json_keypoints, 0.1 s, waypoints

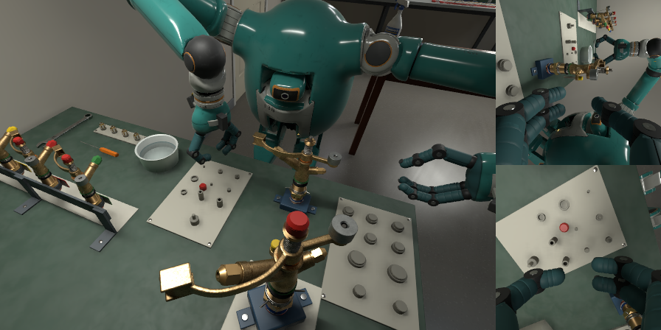R 487 -69 135, -1 0 -100, -92 40 1, 28, tips 0 -23 130, 12 22 130, -12 22 131. L 450 332 200, -3 -94 -34, -9 -34 94, 30, tips 0 24 145, 12 -23 146, -12 -23 146. Base. Camera 881 174 537, -67 -27 -69, -39 92 2
{"right": {"points": [488.7, -68.5, 254.6, 508.9, -78.1, 134.3, 465.2, -59.2, 134.9], "thumb": [0.0, -22.9, 129.7], "index": [11.5, 21.6, 130.3], "middle": [-11.5, 22.1, 130.6]}, "left": {"points": [453.7, 444.6, 241.0, 447.7, 323.4, 223.3, 452.4, 340.4, 176.4], "thumb": [0.0, 24.4, 145.5], "index": [11.5, -22.8, 146.4], "middle": [-11.5, -23.0, 146.3]}, "base": [0.0, 0.0, 0.000]}

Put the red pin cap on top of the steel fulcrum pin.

{"right": {"points": [493.0, -89.8, 209.6, 512.6, -101.2, 89.3, 470.0, -78.6, 89.9], "thumb": [0.0, -23.6, 129.7], "index": [11.5, 21.7, 130.2], "middle": [-11.5, 22.7, 131.5]}, "left": {"points": [453.4, 444.8, 241.0, 448.6, 323.5, 223.5, 453.2, 340.6, 176.3], "thumb": [0.0, 24.1, 145.4], "index": [11.5, -22.9, 146.4], "middle": [-11.5, -22.9, 146.3]}, "base": [0.6, -0.5, 0.000]}
